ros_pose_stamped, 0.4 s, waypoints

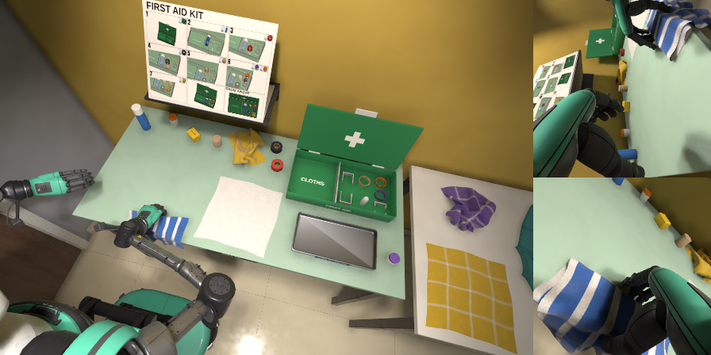R 441 2 21, 1 1 -100, 99 13 1, 71, tips 15 6 124, 21 102 125, 4 81 126, -12 79 122, -28 77 109. L 487 270 135, 71 0 -70, -18 97 -18, 83, tips 15 3 125, 21 -96 126, 4 -96 125, -13 -96 122, -28 -96 107. Base. Camera 195 -456 1019, 48 7 -87, 23 -97 5
right_pose: {position: {x: 0.4407, y: 0.0016, z: 0.0207}, orientation: {x: 0.660, y: 0.751, z: 0.008, w: 0.001}}
right_gripper: {position: 0.0705}
right_thumb: {thumb_x: 0.0153, thumb_y: 0.0059, thumb_z: 0.1245}
right_index: {index_x: 0.0210, index_y: 0.1020, index_z: 0.1254}
right_middle: {middle_x: 0.0039, middle_y: 0.0808, middle_z: 0.1260}
right_ring: {ring_x: -0.0125, ring_y: 0.0794, ring_z: 0.1220}
right_little: {little_x: -0.0278, little_y: 0.0771, little_z: 0.1092}
left_pose: {position: {x: 0.4872, y: 0.2699, z: 0.1346}, orientation: {x: -0.120, y: 0.915, z: -0.049, w: 0.383}}
left_gripper: {position: 0.0835}
left_thumb: {thumb_x: 0.0147, thumb_y: 0.0028, thumb_z: 0.1246}
left_index: {index_x: 0.0212, index_y: -0.0957, index_z: 0.1259}
left_middle: {middle_x: 0.0039, middle_y: -0.0955, middle_z: 0.1254}
left_ring: {ring_x: -0.0125, ring_y: -0.0961, ring_z: 0.1219}
left_little: {little_x: -0.0276, little_y: -0.0957, little_z: 0.1067}
base: {forward: 0.0000, left: 0.0000, turn_left: 0.000}

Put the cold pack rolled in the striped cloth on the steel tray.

right_pose: {position: {x: 0.4405, y: 0.0016, z: 0.0206}, orientation: {x: 0.660, y: 0.751, z: 0.008, w: 0.001}}
right_gripper: {position: 0.0572}
right_thumb: {thumb_x: 0.0152, thumb_y: 0.0051, thumb_z: 0.1244}
right_index: {index_x: 0.0210, index_y: 0.1041, index_z: 0.1253}
right_middle: {middle_x: 0.0038, middle_y: 0.0728, middle_z: 0.1251}
right_ring: {ring_x: -0.0126, ring_y: 0.0711, ring_z: 0.1211}
right_little: {little_x: -0.0279, little_y: 0.0694, little_z: 0.1092}
left_gripper: {position: 0.0834}
left_thumb: {thumb_x: 0.0147, thumb_y: 0.0028, thumb_z: 0.1247}
left_index: {index_x: 0.0211, index_y: -0.0950, index_z: 0.1258}
left_middle: {middle_x: 0.0039, middle_y: -0.0954, middle_z: 0.1253}
left_ring: {ring_x: -0.0125, ring_y: -0.0963, ring_z: 0.1219}
left_little: {little_x: -0.0279, little_y: -0.0975, little_z: 0.1064}
